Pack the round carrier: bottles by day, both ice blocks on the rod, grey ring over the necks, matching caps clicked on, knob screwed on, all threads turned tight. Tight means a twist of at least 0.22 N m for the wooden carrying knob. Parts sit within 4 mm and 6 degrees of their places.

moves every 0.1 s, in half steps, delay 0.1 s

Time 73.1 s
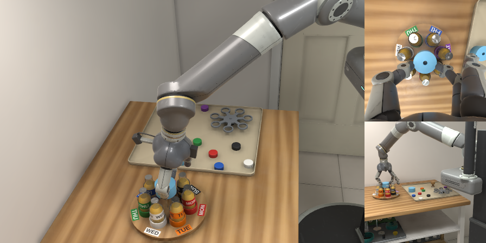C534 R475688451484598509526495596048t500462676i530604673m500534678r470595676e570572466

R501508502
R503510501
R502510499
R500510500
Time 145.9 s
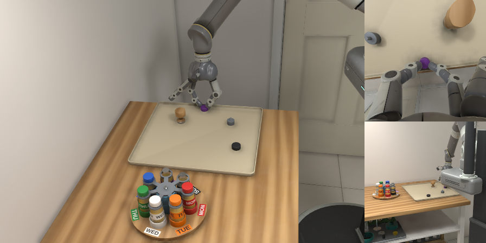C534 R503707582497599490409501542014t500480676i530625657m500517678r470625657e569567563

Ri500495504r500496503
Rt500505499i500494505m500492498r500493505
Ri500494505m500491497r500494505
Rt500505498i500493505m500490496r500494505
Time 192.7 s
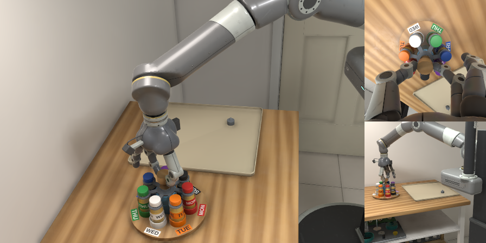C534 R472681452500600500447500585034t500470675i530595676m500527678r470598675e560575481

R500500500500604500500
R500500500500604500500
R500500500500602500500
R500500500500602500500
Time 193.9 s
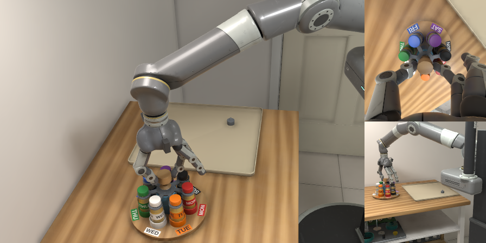C534 R472681452500600500592500539034t500470675i530595676m500527678r470598675e564578471

Rt500511497m500483495r500499500
Rt500505499m500492498
Rt500499500m500501500r500501500
Rt500498500m500502500r500501500
Rt500497500m500503500
R500500500500484500500t500496500m500503500
R500500500500462500500t500497500
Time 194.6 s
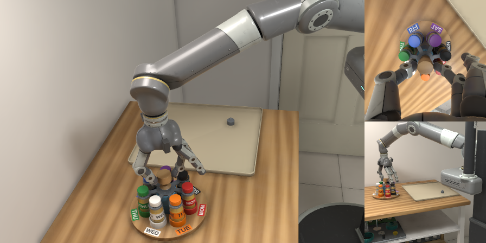C534 R472681452500600500592500539039t500468676i530595676m500530678r470598675e563579471

R499500503500436500500i500511494m500502500r500510494
R501500502500410500500i500517491r500515491
R500498500500398500500i500517490m500501500r500516490
R500498500500398500500i500515490m500501500r500515490
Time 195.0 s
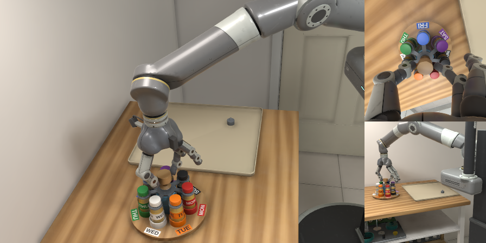C534 R472681452500600500563500577044t500465676i530604672m500532678r470606671e562577474

R500500500499398498500i500513490r500512490
R500500500499398498500r500509492
R500500500500398500500i500507495
R502498499500396500500i500504497
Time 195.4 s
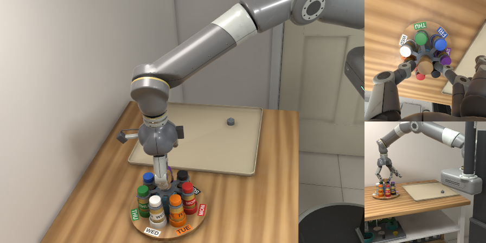C534 R472681452500600500489500599045t500465676i530621660m500533678r470621660e560576479

R500498500500396500500r500502499
R499500503499398498500
R501500502499398498500
R500500500500398500500
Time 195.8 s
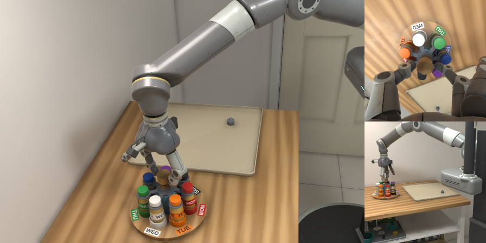C534 R472681452500600501421500561045t500465676i530624657m500533678r470625656e558576483

R502498499500398500500
R500500500499398498500
R500500500499398498500
R501500502500398500500
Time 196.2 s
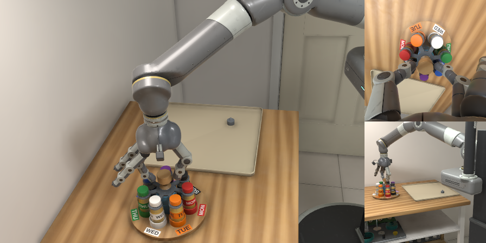C534 R472681452500600500401500486045t500465676i530625657m500533678r470625657e557576488

R501498502500398500500
R500498500500398500500
R498500501500398500500
R500500500500398500500
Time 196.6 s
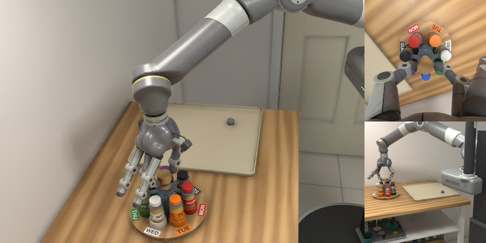C534 R472680452500600500441500419045t500465676i530625657m500533678r470625657e555576492

R500500500500398500500
R500500500500400500500
R499500503500402500500
R501500502500404500500
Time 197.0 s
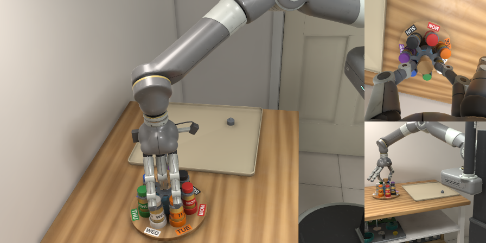C534 R472680452500600500516500401045t500465676i530625657m500533678r470625657e554577496

R500500500502404499500
R500500500502402499500
R499500498500410500500e492510517
R500500500500430500500
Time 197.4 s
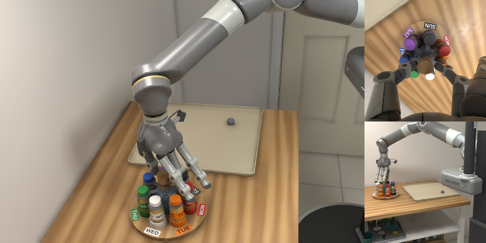C534 R472681452500600501580500440045t500465676i530625657m500533678r470625657e552578499

R501500502500456500500
R502500499500480500500
hold
hold
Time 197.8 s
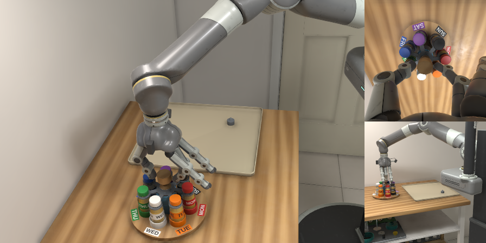C534 R472681452500600500596500473045t500465676i530625657m500533678r470625657e552579501

Rt500503500m500497500
Rt500505500m500495500
hold
Rt500505500m500495500
